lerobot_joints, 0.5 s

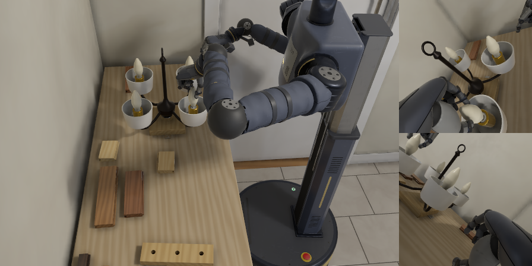R joints -29 24 35 131 79 -55 -41, 393 -325 962, 47 24 -85, 76 38 53, 32, tips 15 14 124, 15 79 126, 6 44 74, -10 40 66, -21 39 60. L joints 100 38 -96 127 66 -63 59, 437 27 1067, -1 0 -100, -78 62 1, 13, tips 10 -26 124, 18 -64 126, 7 -45 70, -10 -42 61, -21 -41 56. Torso joints 740. Base. Camera 389 1093 1894, 2 -72 -69, -100 -3 0
{"right_j1.pos": -29.1, "right_j2.pos": 23.6, "right_j3.pos": 35.0, "right_j4.pos": 130.7, "right_j5.pos": 78.6, "right_j6.pos": -54.8, "right_j7.pos": -40.7, "right_grip.pos": 33, "right_thumb_x.pos": 15.2, "right_thumb_y.pos": 14.4, "right_thumb_z.pos": 124.1, "right_index_x.pos": 15.3, "right_index_y.pos": 79.4, "right_index_z.pos": 125.5, "right_middle_x.pos": 6.3, "right_middle_y.pos": 43.6, "right_middle_z.pos": 74.4, "right_ring_x.pos": -9.9, "right_ring_y.pos": 40.4, "right_ring_z.pos": 66.0, "right_little_x.pos": -21.5, "right_little_y.pos": 39.3, "right_little_z.pos": 59.7, "left_j1.pos": 100.2, "left_j2.pos": 37.9, "left_j3.pos": -96.2, "left_j4.pos": 127.3, "left_j5.pos": 65.6, "left_j6.pos": -63.5, "left_j7.pos": 59.1, "left_grip.pos": 14, "left_thumb_x.pos": 9.6, "left_thumb_y.pos": -26.1, "left_thumb_z.pos": 123.9, "left_index_x.pos": 18.2, "left_index_y.pos": -63.8, "left_index_z.pos": 125.7, "left_middle_x.pos": 6.5, "left_middle_y.pos": -44.8, "left_middle_z.pos": 69.6, "left_ring_x.pos": -10.0, "left_ring_y.pos": -42.3, "left_ring_z.pos": 61.4, "left_little_x.pos": -21.3, "left_little_y.pos": -40.7, "left_little_z.pos": 55.9, "t1.pos": 739.8, "forward.pos": 0.0, "left.pos": 0.0, "turn_left.pos": 0.0}

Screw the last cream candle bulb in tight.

{"right_j1.pos": -29.1, "right_j2.pos": 23.7, "right_j3.pos": 35.0, "right_j4.pos": 130.6, "right_j5.pos": 78.5, "right_j6.pos": -54.8, "right_j7.pos": -40.6, "right_grip.pos": 33, "right_thumb_x.pos": 15.4, "right_thumb_y.pos": 14.3, "right_thumb_z.pos": 124.1, "right_index_x.pos": 15.3, "right_index_y.pos": 79.4, "right_index_z.pos": 125.5, "right_middle_x.pos": 6.1, "right_middle_y.pos": 43.5, "right_middle_z.pos": 74.6, "right_ring_x.pos": -10.0, "right_ring_y.pos": 40.2, "right_ring_z.pos": 65.5, "right_little_x.pos": -21.1, "right_little_y.pos": 39.6, "right_little_z.pos": 59.6, "left_j1.pos": 100.2, "left_j2.pos": 37.9, "left_j3.pos": -96.2, "left_j4.pos": 127.2, "left_j5.pos": 65.7, "left_j6.pos": -63.4, "left_j7.pos": 58.9, "left_grip.pos": 0, "left_thumb_x.pos": 8.1, "left_thumb_y.pos": -47.8, "left_thumb_z.pos": 120.8, "left_index_x.pos": 22.4, "left_index_y.pos": -43.3, "left_index_z.pos": 120.2, "left_middle_x.pos": 6.5, "left_middle_y.pos": -44.8, "left_middle_z.pos": 69.3, "left_ring_x.pos": -10.0, "left_ring_y.pos": -42.3, "left_ring_z.pos": 60.9, "left_little_x.pos": -21.2, "left_little_y.pos": -40.8, "left_little_z.pos": 55.6, "t1.pos": 739.8, "forward.pos": -0.1, "left.pos": 0.0, "turn_left.pos": 0.0}
